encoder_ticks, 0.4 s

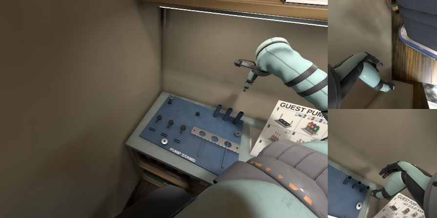R joints -30 75 46 120 93 -123 117, 273 -592 1141, 2 -1 -100, 34 -94 2, 47, tips 13 10 104, 20 69 106, 5 69 105. L joints -38 8 -3 86 10 -45 1, 24 326 611, -48 23 -85, -86 5 50, 39, tips 13 -4 104, 12 -75 105, 6 -36 62. Torso joints 352. Base. Head -31 46. Camera 75 -43 1482, 57 -36 -74, -52 -85 2
1703,2901,2574,3418,3104,646,3374,47,13,10,104,20,69,106,5,69,105,1614,2135,2009,3026,2163,1538,2057,39,13,-4,104,12,-75,105,6,-36,62,352,0,0,2048,1691,2572

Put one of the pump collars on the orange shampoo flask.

1703,2898,2575,3418,3102,647,3371,47,13,10,104,20,70,106,5,69,105,1614,2134,2009,3026,2161,1539,2057,39,13,-4,104,12,-75,105,6,-36,62,352,8,9,2167,1691,2572
